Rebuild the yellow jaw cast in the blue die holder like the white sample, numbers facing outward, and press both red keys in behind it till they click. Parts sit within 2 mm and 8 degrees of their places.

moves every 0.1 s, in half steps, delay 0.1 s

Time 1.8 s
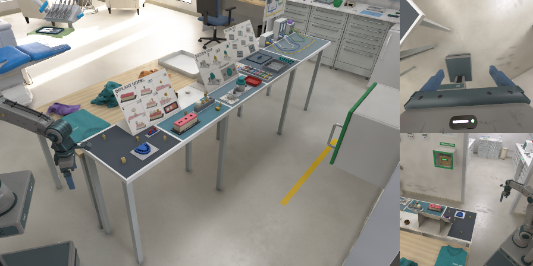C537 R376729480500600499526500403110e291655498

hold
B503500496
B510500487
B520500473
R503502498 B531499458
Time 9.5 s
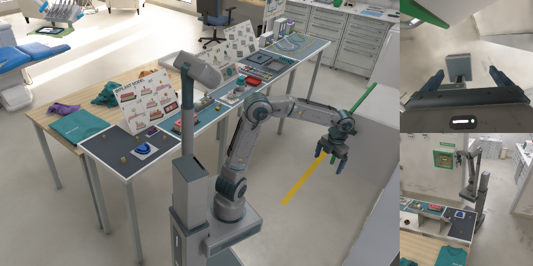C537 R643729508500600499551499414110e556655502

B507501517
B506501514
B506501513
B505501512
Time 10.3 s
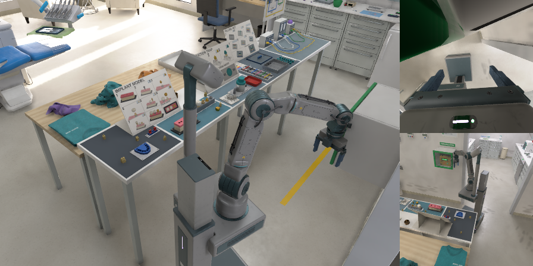C537 R645729518500600499557499418110e558655507

B501501505
hold
hold
B501501503
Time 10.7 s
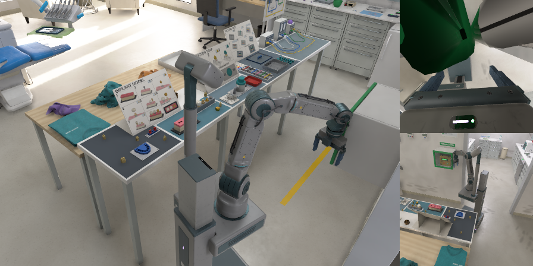C537 R645729520500600499558499418110e559655507

B502501505
B503501506
B503501506
B503501507
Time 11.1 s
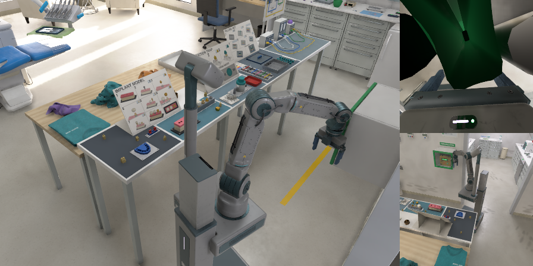C537 R645729522500600499559500419110e559655508

B503501508
B503501508
B504501508
B504501507
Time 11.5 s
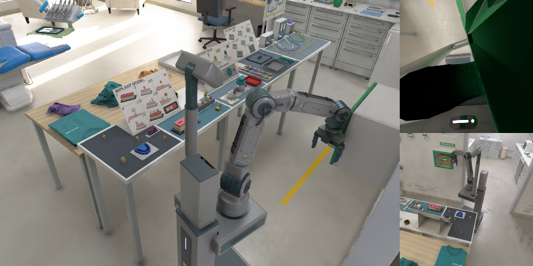C537 R645729525500600499561500420110e559655510

B503501507
B502501505
B501501505
hold
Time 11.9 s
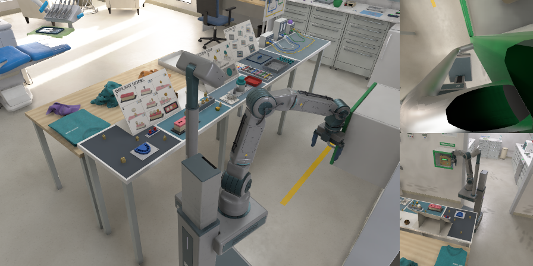C537 R646729528500600499562500422110e560655511

hold
hold
B500500500
hold
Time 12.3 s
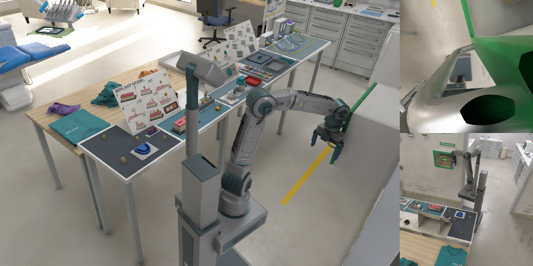C537 R645729528500600499562500422110e560655511

hold
hold
hold
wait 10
R476500512500500500460
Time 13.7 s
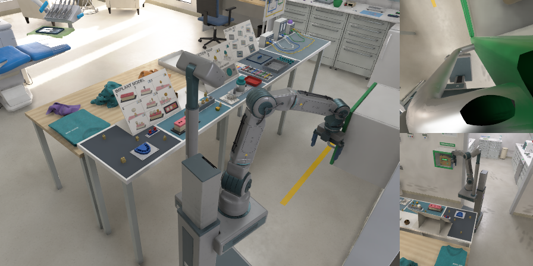C537 R646729528500600499562500422110e560655511

R447500525500500500460
R413500546500500500460
R394500562500500500460
R387500579501500502462
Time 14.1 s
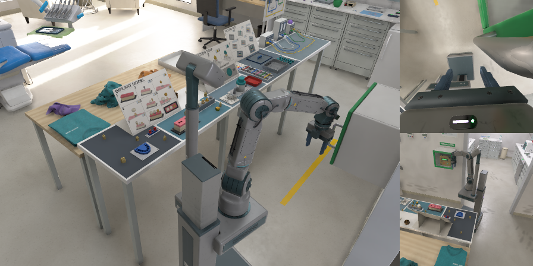C537 R633729535500600499562499422050e554653504

R388500591
R396500602
R403500612
R408500616
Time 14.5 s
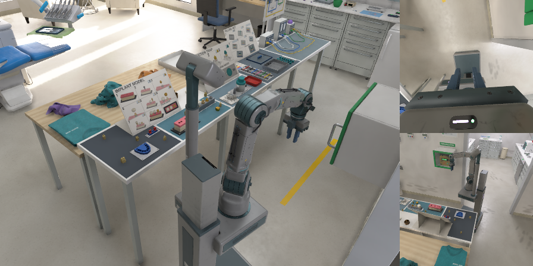C537 R609729556501600500562499421028e548653494

R409500615
R415500608
R422500598
R441500576500500500500
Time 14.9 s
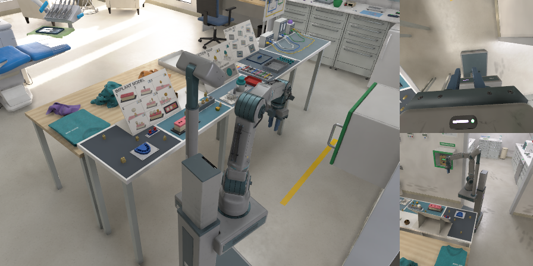C537 R591729577500600500562499421028e548653502

R461500552
R481498525
hold
R500500500
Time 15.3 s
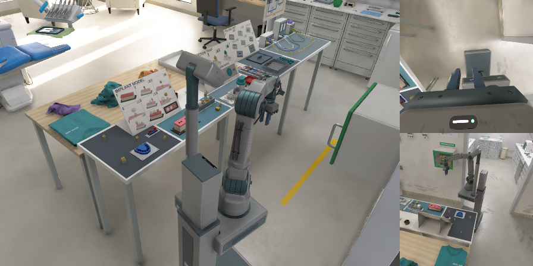C537 R585729584501600499562499421028e548653506

hold
hold
B501500501
B502500506
B505500513
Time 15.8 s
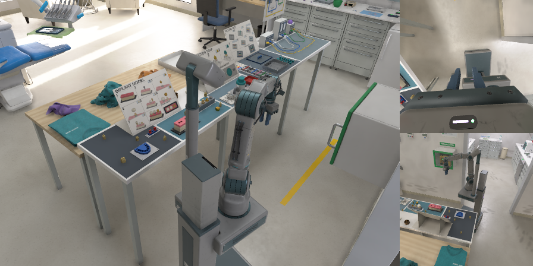C537 R585729584500600500562499422028e548653506

B508500520
B511500526
B514500532
R498500501 B517501539
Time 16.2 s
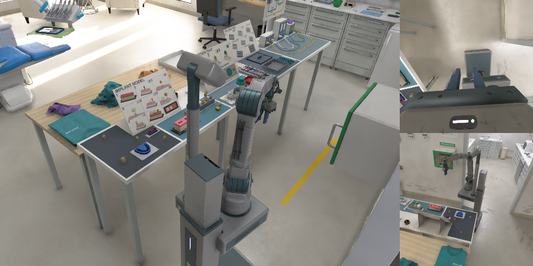C537 R583729589500600500566499425028e550653508

B519501545
B521501550
R500500500500498500500 B524501554
R500500500 B526501561
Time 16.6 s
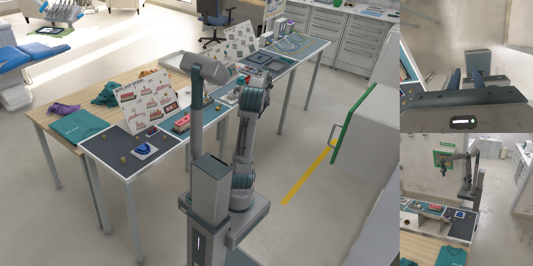C537 R575729599500600500575499434028e553653516

B528502566
B530502571
B532502575
B533502577
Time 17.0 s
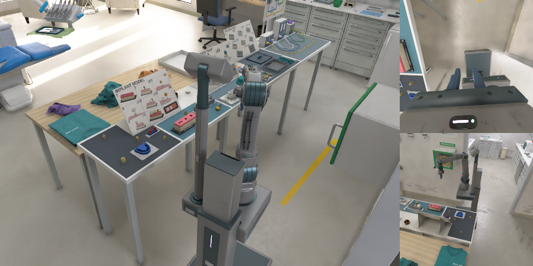C537 R562729613500600500586499450028e556653527

B534503582
B535503586
B536503588
B537503588
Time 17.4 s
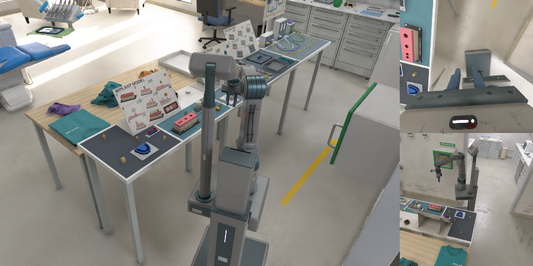C537 R543729626501600500596499471028e556653541

B538503590
R497500500 B538503591
B538504591
B537504591
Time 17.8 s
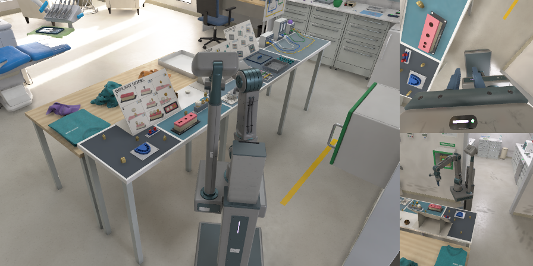C537 R519729636501600500600499496028e553653556

B537504589
B536504585
B536503584
B535503582
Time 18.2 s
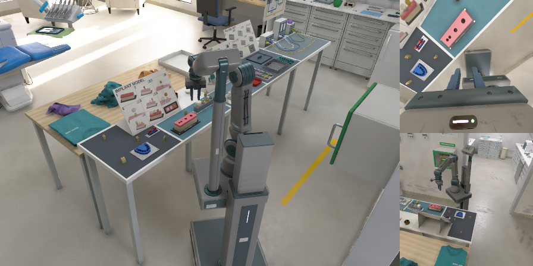C537 R492729638501600500598499521028e546653570

B533503579
B532503577
B530503572
R501500502 B529503567
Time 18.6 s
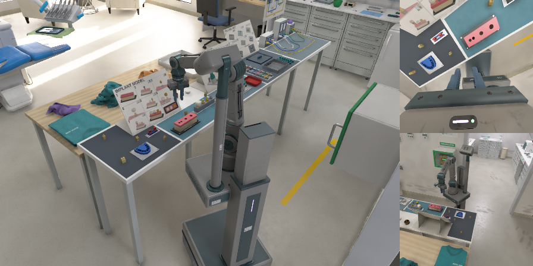C537 R469729634501600500590499543028e538653581

B526503562
B524502555
B522502549
B520502544
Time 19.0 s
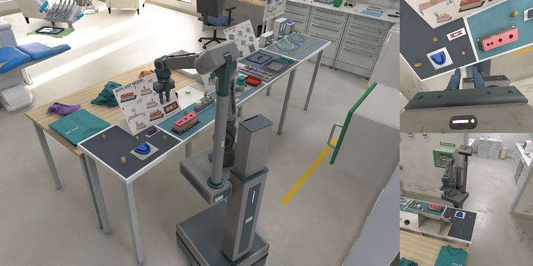C537 R451729628501600500580499559028e528653588

B517502539
B514502532
R503498500 B511501526
B509501521
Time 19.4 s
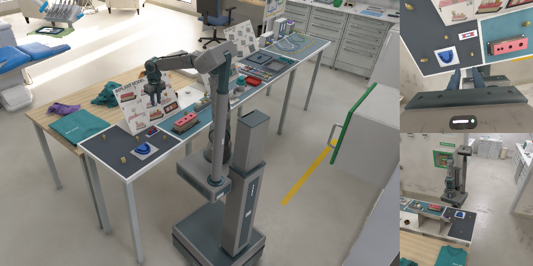C537 R441729622500600500573499568028e522653592

B506501515
R501500502 B503501509
hold
hold
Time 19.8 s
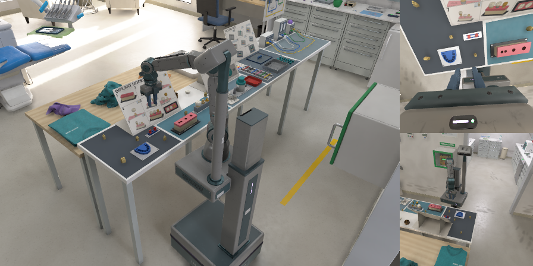C537 R437729620500600500570499571028e520653593

hold
hold
R488514486500516500500 B500500500
R473530468500534500500
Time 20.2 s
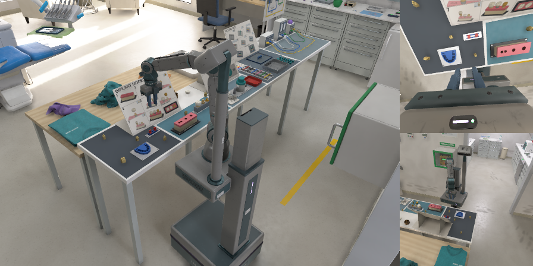C537 R437729620500600500570499572028e520653593

R455550446500556500500
R442562431500570500500
R435572421500582500500
R430578417500586500500
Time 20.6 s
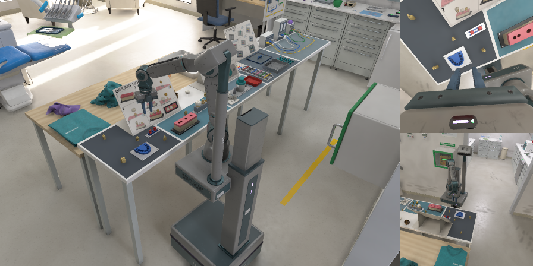C537 R429738611501600500590499543028e512654592

R430578417498590501500
R430578417498590501500
R429578416500590503500
R429580416501588502500
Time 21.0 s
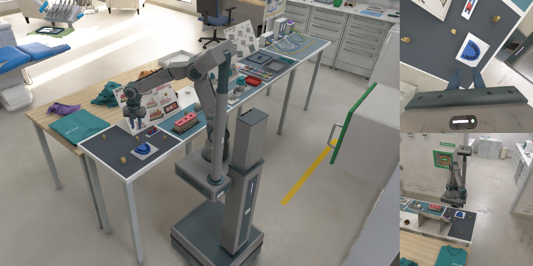C537 R416753594501600500599499483028e495658588

R431582419501586502500e417546444
R437582427498578501500e422550440
R453576447498558501500e438544453
R472566471500534503500
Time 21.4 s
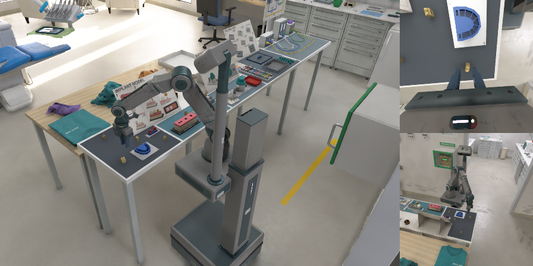C537 R402770577501600500572499431028e478667577

R489550491501516502500
R496534498
R500516500
hold
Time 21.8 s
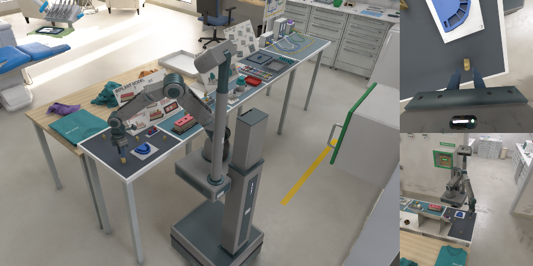C537 R399782573501600500560500420028e471673573

hold
hold
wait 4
R500498503
hold
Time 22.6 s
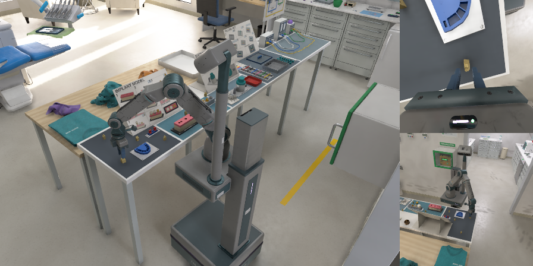C537 R399782573500600500560500420028e471673573

hold
R500500500
hold
R502512499
R504530499
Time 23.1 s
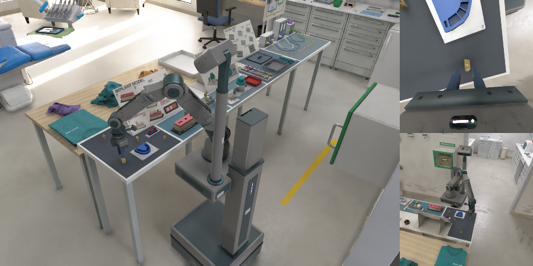C537 R399782573500600500560500420028e471673573

R504540499
R503538500
R502524499
R502512499
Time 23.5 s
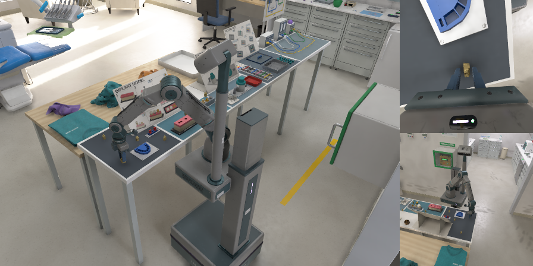C537 R399789573500600500560500420028e469675572

hold
hold
hold
R500498500500502500472
hold
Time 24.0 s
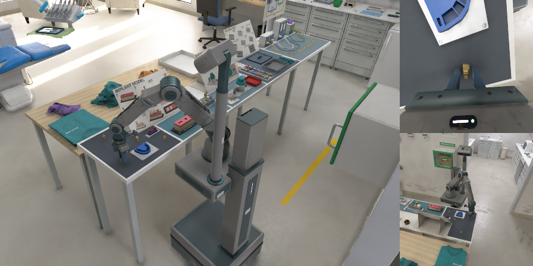C537 R399790573500600500560500420028e468676572

hold
hold
R501488502
R501466502
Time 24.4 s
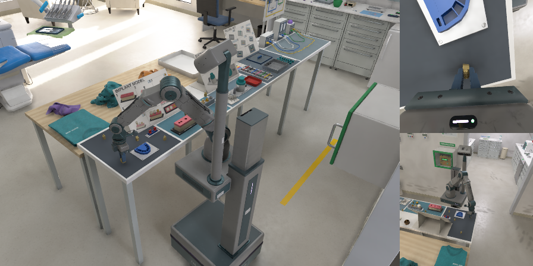C537 R399790573500600500559500420014e468676572

R504440502498490501500
R510418508498476501500
R517418517500452500500
R527434528502426499500
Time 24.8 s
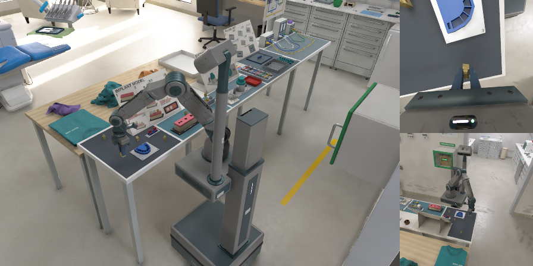C537 R400777574499600499568500427014e474671574

R532460531502408499500
R534478535500404500500
R534488535500402500500
R534496535500402500500
